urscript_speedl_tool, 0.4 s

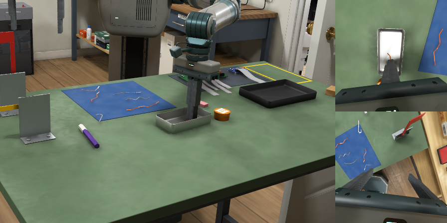R -372 347 1486, 0 100 0, -100 0 1, 128. L 107 534 1320, 0 100 -5, -76 3 64, 0. Camera 553, 3 37 93, 100 -7 0

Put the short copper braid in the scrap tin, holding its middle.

speedl(in_tool([0.000, 0.000, 0.000, 0.00, 0.00, 0.00]), a=5) # right
rq_move(0) # right
speedl(in_tool([0.000, 0.002, 0.001, 0.00, 0.00, 0.00]), a=5) # left
rq_move(254) # left
